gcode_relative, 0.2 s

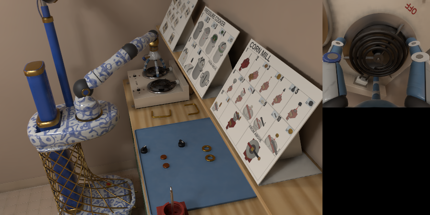R 525 391 100, -1 0 -100, -1 100 0, 142, tips 0 -82 147, 71 41 147, -71 40 147. Base. Camera 264 -1654 1034, 11 85 -52, 98 -18 -8

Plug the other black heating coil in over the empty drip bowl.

G91 G1 X0.0 Y0.0 Z0.0 A0.0 B0.0 C0.0 S130.1
M100 (thumb) 0.0 9.4 0.0
M100 (index) -7.7 -4.7 0.0
M100 (middle) 7.3 -4.2 0.0
